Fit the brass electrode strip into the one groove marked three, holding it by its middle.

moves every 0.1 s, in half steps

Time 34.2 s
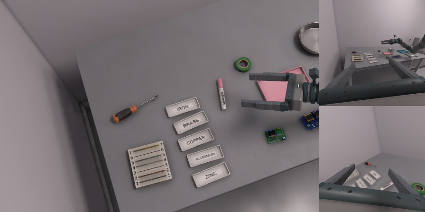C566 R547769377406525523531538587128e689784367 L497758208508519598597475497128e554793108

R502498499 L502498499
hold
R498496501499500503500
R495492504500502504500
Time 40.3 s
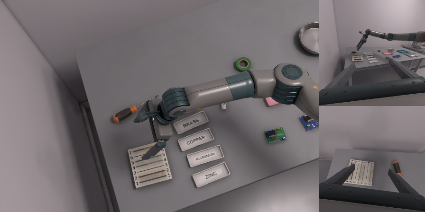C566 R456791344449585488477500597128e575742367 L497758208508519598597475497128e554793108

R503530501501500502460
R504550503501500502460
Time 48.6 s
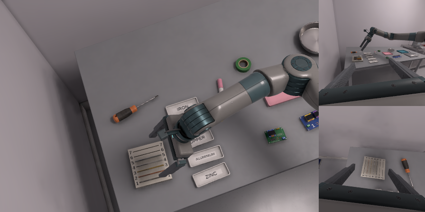C566 R471785327449585488476499597128e581740373 L497758208508519598597475497128e554793108

hold
hold
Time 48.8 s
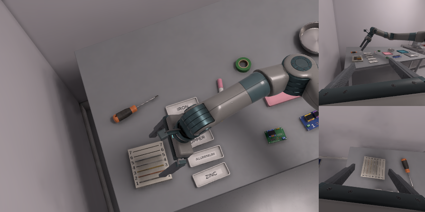C566 R471785327449585488476499597128e581740373 L497758208508519598597475497128e554793108

hold
hold
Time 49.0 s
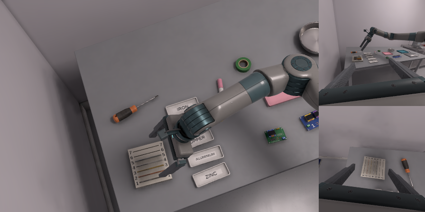C566 R471785327449585488476499597128e581740373 L497758208508519598597475497128e554793108

done
